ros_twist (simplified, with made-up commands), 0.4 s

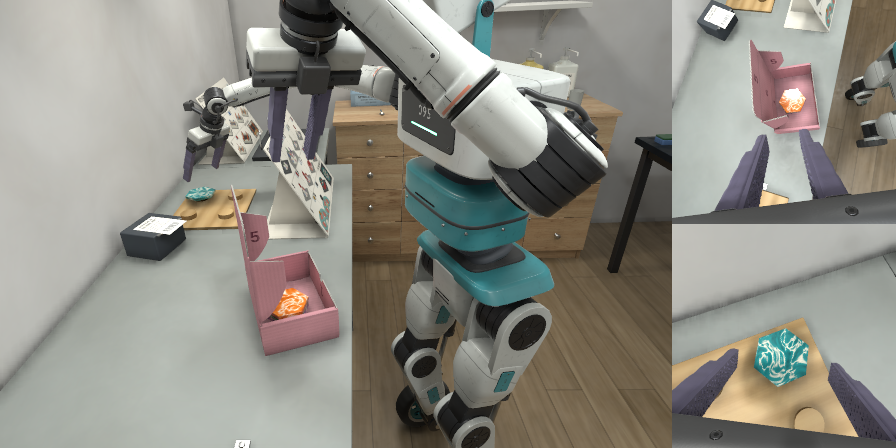R 571 -647 116, 29 -35 -89, -78 -63 0, 112. L 460 174 423, 8 -42 -90, -100 0 -9, 38. Base. Camera 597 757 625, -28 -83 -48, -94 34 -4

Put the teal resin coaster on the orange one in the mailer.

right_twist: {linear: {x: 0.010, y: -0.012, z: -0.045}, angular: {x: 0.00, y: 0.00, z: 0.00}}
right_gripper: {position: 0.112}
left_twist: {linear: {x: 0.000, y: 0.000, z: 0.000}, angular: {x: 0.00, y: 0.00, z: 0.00}}
left_gripper: {position: 0.038}
cmd_vel: {linear: {x: 0.000, y: 0.000}, angular: {z: 0.000}}
